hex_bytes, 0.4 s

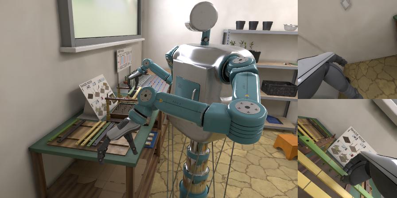R -109 428 1535, -1 100 0, -99 -1 14, 13, tips 15 33 126, 22 60 126, 4 61 126. L -91 404 601, 0 100 0, 91 0 41, 96, tips 15 12 123, 21 -106 124, 4 -106 125. Base. Camera 1456, 1 32 95, 100 -3 0

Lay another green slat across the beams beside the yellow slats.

7F17FE836800800800FFF800800800800800800800800800800800800800800800000800800800800800800800800800800800800
